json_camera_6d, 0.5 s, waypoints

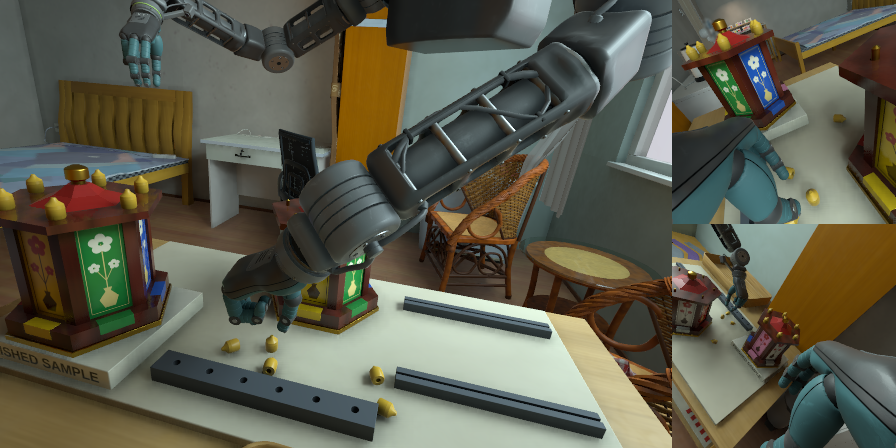R -410 -317 773, -8 94 34, 11 35 -93, 63, tips 15 8 124, 23 86 125, 6 86 126, -10 40 66. L -90 126 465, -2 83 56, 97 15 -18, 14, tips 15 -26 125, 15 -67 125, 6 -44 74, -10 -40 66. Base. Camera 1143, 8 -94 -34
{"right": {"position": [-0.410, -0.317, 0.773], "rotation": [0.991, 0.038, 0.126, 0.105, 0.346, -0.932], "gripper": 0.063, "thumb": [0.015, 0.008, 0.124], "index": [0.023, 0.086, 0.125], "middle": [0.006, 0.086, 0.126], "ring": [-0.010, 0.040, 0.066]}, "left": {"position": [-0.090, 0.126, 0.465], "rotation": [0.237, -0.541, 0.807, 0.971, 0.152, -0.184], "gripper": 0.014, "thumb": [0.015, -0.026, 0.125], "index": [0.015, -0.067, 0.125], "middle": [0.006, -0.044, 0.074], "ring": [-0.010, -0.040, 0.066]}, "base": [0.000, 0.000, 0.000]}

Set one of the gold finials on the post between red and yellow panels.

{"right": {"position": [-0.410, -0.316, 0.773], "rotation": [0.991, 0.038, 0.126, 0.105, 0.346, -0.932], "gripper": 0.063, "thumb": [0.015, 0.008, 0.124], "index": [0.023, 0.086, 0.125], "middle": [0.006, 0.086, 0.126], "ring": [-0.010, 0.040, 0.066]}, "left": {"position": [-0.090, 0.135, 0.468], "rotation": [0.240, -0.536, 0.810, 0.971, 0.151, -0.187], "gripper": 0.014, "thumb": [0.014, -0.026, 0.125], "index": [0.015, -0.067, 0.125], "middle": [0.006, -0.044, 0.075], "ring": [-0.010, -0.040, 0.066]}, "base": [0.000, 0.000, 0.000]}
